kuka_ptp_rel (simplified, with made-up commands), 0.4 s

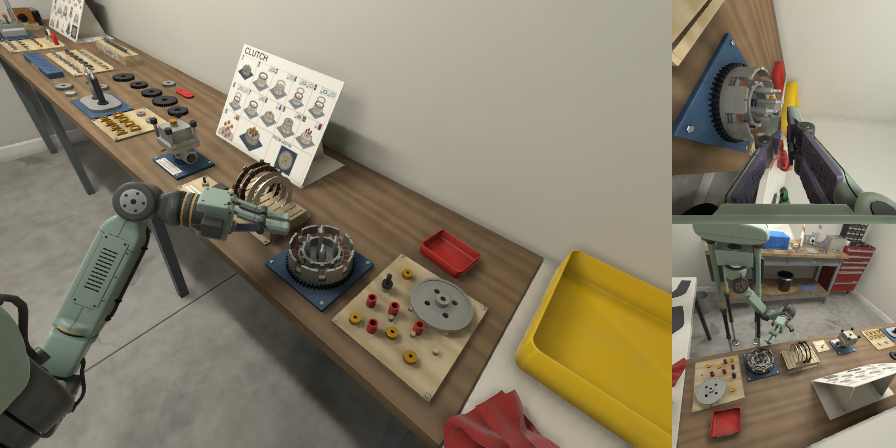R joints -113 32 67 129 82 75 -52, 626 163 117, 79 -58 -21, 16 -13 98, 7. Torso joints 618. Base. Camera 378 -246 547, 52 54 -66, 76 -64 8

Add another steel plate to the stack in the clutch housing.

PTP_REL {A1 3.97, A2 8.14, A3 -3.58, A4 -1.19, A5 -1.43, A6 1.06, A7 -0.04}
GRIP(11.0)
